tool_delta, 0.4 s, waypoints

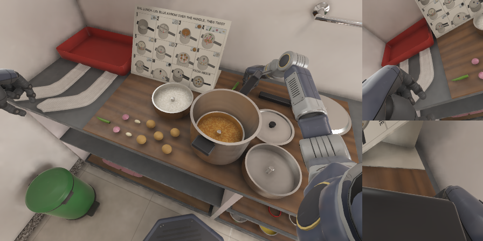R 303 563 587, -1 100 2, -38 -2 92, 5, tips 15 35 125, 25 54 126, 7 57 125, -10 41 59, -21 39 53. L -401 348 296, 0 100 0, -12 0 -99, 15, tips 15 -26 124, 15 -68 125, 7 -43 74, -10 -41 66, -22 -39 60. Base. Head -9 54. Camera 603, 0 82 58, 100 0 0

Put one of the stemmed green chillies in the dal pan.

R500501452500500500495t501509497i499495498m500496498r500501499l500501500 L500500500t500500500i500500500m500500500r500500499l500500500 B500500500 E501500
